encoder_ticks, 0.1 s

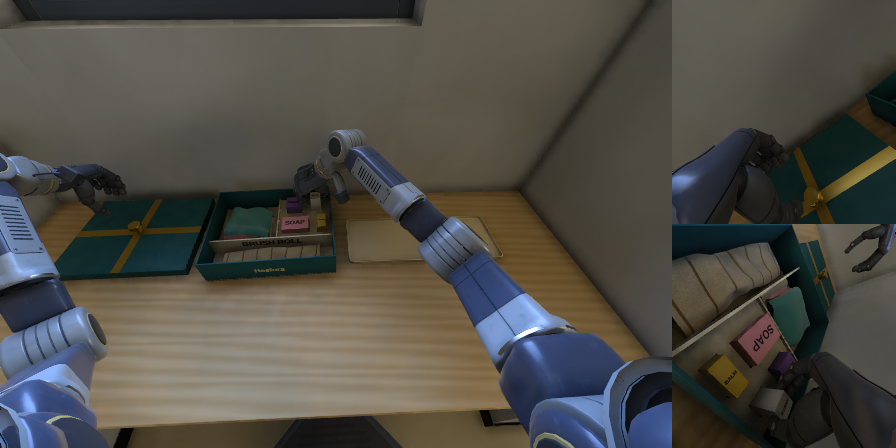R joints -1 70 -49 43 61 -67 -71, 674 31 915, 43 -13 -89, -2 99 -16, 27, tips 15 24 124, 24 66 125, 6 66 125, -10 42 57, -22 41 52. L joints 48 61 -14 62 37 -83 -29, 598 518 993, 13 0 -99, -99 1 -13, 50, tips 15 -14 124, 21 -79 125, 4 -79 125, -13 -79 122, -27 -82 109. Torso joints 555. Base. Camera 114 -2 1414, 67 -4 -74, -5 -100 0
2041,2844,1491,2540,2741,1287,1237,27,15,24,124,24,66,125,6,66,125,-10,42,57,-22,41,52,2591,2743,1894,2750,2475,1108,1715,50,15,-14,124,21,-79,125,4,-79,125,-13,-79,122,-27,-82,109,555,0,0,2048

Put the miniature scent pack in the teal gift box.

2040,2841,1491,2537,2740,1293,1234,12,16,31,123,23,62,125,6,63,124,-10,43,57,-21,41,52,2591,2743,1894,2750,2475,1108,1715,50,15,-14,124,21,-79,125,4,-80,125,-13,-80,122,-27,-82,109,555,0,0,2048
